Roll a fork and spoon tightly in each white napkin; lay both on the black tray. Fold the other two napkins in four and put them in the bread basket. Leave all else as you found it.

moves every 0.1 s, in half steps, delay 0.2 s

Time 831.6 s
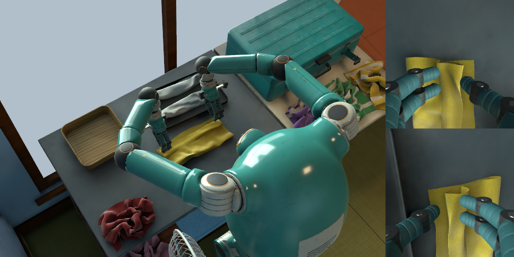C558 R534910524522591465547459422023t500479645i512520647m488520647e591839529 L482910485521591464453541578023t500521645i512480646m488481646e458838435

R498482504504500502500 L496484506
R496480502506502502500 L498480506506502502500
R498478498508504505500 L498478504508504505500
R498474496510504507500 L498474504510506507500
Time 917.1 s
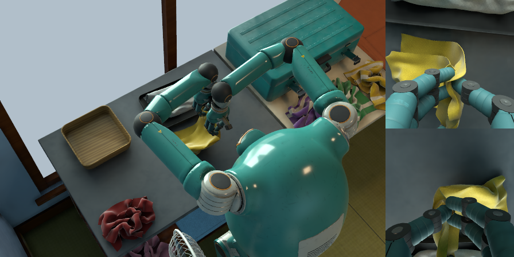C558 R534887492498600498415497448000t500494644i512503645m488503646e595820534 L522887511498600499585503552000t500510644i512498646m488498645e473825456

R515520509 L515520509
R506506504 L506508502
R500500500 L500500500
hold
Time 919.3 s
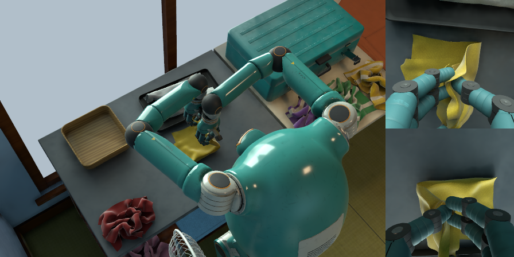C558 R524895485497600499414497448000t500494644i512503645m488503646e585827528 L512895505498600498586503552000t500510644i512498646m488498645e466829448

R481518486 L481520486
R483520487 L481522486
R483522487 L483522487
R483522489 L483522489
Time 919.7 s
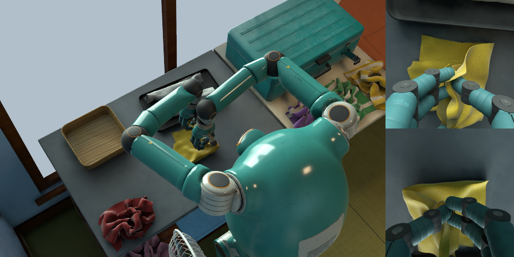C558 R519899482497600499414497448000t500494644i512503645m488503646e581829525 L508899502498600498586503552000t500510644i512498646m488498645e463830445

R485522489 L483522491
R487522491 L485522491
R487520493e487506487 L487520493
R488520493e487504487 L488520493
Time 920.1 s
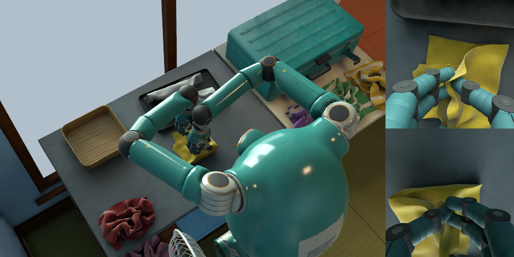C558 R516904480497600499414497448000t500494644i512503645m488503646e577832522 L504904499498600498586503552000t500510644i512498646m488498645e461833441

R490518493 L488518493
R490520493 L490518493
R490518495 L492518495
R494516496 L492518495
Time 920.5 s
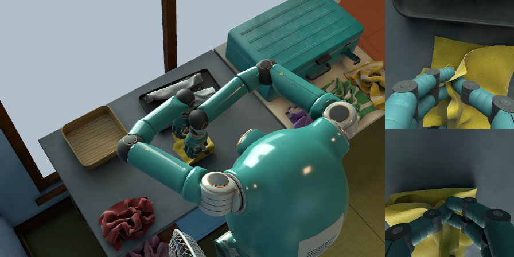C558 R513908478497600499414497448000t500494644i512503645m488503646e575834519 L502908498498600498586503552000t500510644i512498646m488498645e460834439

R496510498
hold
hold
hold
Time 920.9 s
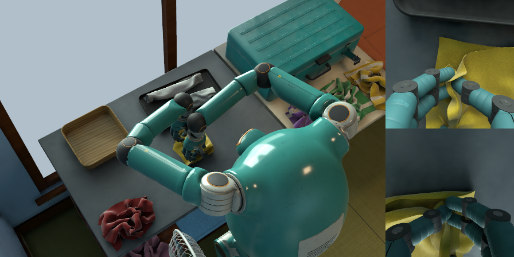C558 R512912477497600499414497448000t500494644i512503645m488503646e574836518 L500911497498600498586503552000t500510644i512498646m488498645e460836438

R500504498t500521488i500485492 L500504500t500477487i500519489m500516491
R500506498t500513492i500492495m500489494 L498508500500500502500t500485492i500511493m500508495
R498506498t500498499i500506500m500505499 L496508500t500500498i500494498m500492499
R496504498t500487502i500515502m500516501 L496504500t500511501i500482500m500481501
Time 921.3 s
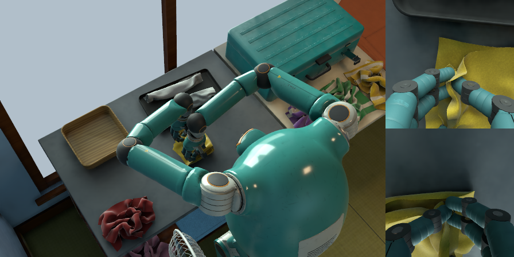C558 R512912477497600499414497448000t500494644i512503645m488503646e574836517 L500912497498600498586503552000t500510644i512498646m488498645e460836438

R496502498t500484502i500517502m500518501 L496502498t500514502i500480501m500480502
R496500498t500485502m500516501 L496502496t500514502i500483501m500483502
R494498498t500493501m500507501 L496500496t500506501i500492501m500493501
R494496498t500499500i500502500m500502500 L494498498i500498500
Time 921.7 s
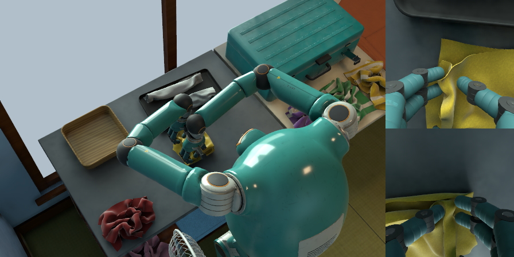C558 R511913477497600499414497448017t500482645i512517646m488516646e573837517 L499913496497600498586504552021t500520645i512482646m488482646e460836438

R494492498m500499500 L494492498m500501500
R494486498 L496484498
R496478498 L496476498
R498472498500500498500 L496472498
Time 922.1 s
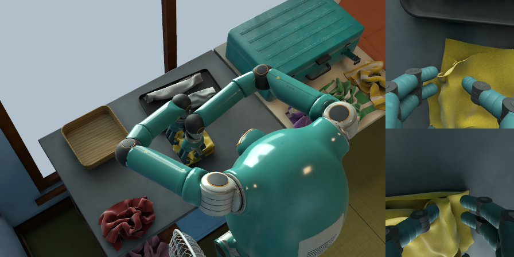C558 R510912476497600499414497448025t500479645i512521647m488521647e572837516 L498912496497600498586503552029t500523645i512477647m488478647e459836437

R500470500 L498470498
R500468500 L500470500
R502466500 L502466502
R502466502 L504466502
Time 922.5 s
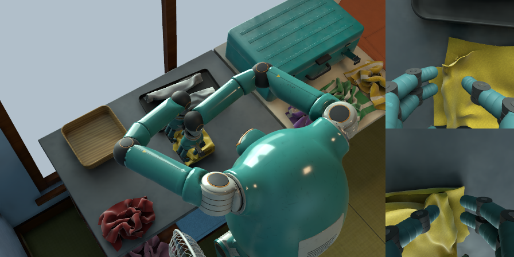C558 R509906476498600499414497448024t500479645i512521647m488520647e571834516 L498906495497600498586503552028t500523645i512477647m488478647e458833436

R502478502 L502476500
R502492500
hold
hold
